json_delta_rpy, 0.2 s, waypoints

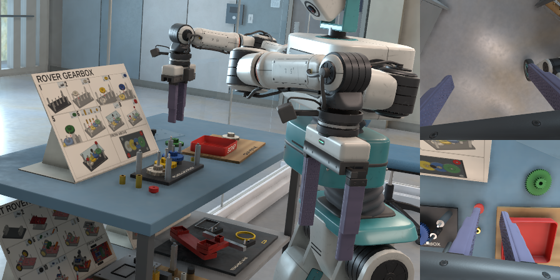R 341 -478 968, 0 -1 -100, -69 -73 0, 34. L 314 517 994, 0 0 -100, 0 -100 0, 128. Base. Camera 756 1340 1351, -27 -93 -23, -96 26 8

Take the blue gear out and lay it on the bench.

{"right": {"position": {"x": 11.7, "y": 49.5, "z": 0.0}, "rotation": {"roll": 0.5, "pitch": 0.1, "yaw": 1.0}}, "left": {"position": {"x": -0.1, "y": 0.0, "z": 0.0}}, "base": {"forward": -0.2, "left": 0.0, "turn_left": 0.0}}
